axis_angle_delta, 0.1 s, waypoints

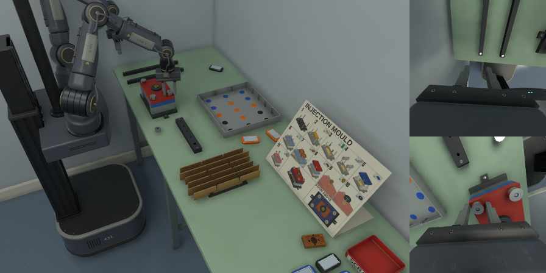R 469 -92 111, 0 0 -100, -95 30 0, 37. L 332 328 156, 0 0 -100, 1 -100 0, 37. Base. Camera 66 -1402 1058, 30 68 -67, 91 -41 0

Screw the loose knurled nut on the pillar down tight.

right position: 0.0 0.0 0.1; rotation: 0.00 0.00 1.00 34.6
left position: 0.0 0.0 0.0
base: 0.0 0.1 0.0
